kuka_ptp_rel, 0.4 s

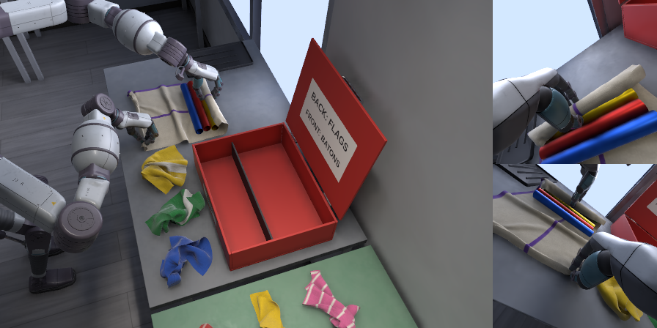R joints 84 43 -77 127 26 -88 78, 616 -64 24, 1 0 -100, 100 1 1, 0, tips 21 54 151, 30 69 154, 6 67 152. L joints 109 29 -91 82 49 -64 64, 908 56 64, -1 0 -100, -100 0 1, 31, tips 22 -32 154, 30 -83 155, 5 -82 155. Torso joints 405. Base. Camera 635 -1239 1254, 20 59 -78, 95 -32 0

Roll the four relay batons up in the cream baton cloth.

L: PTP_REL {A1 -0.49, A2 1.18, A3 -0.25, A4 3.43, A5 -3.12, A6 -0.84, A7 2.71}
L: GRIP(16.1)
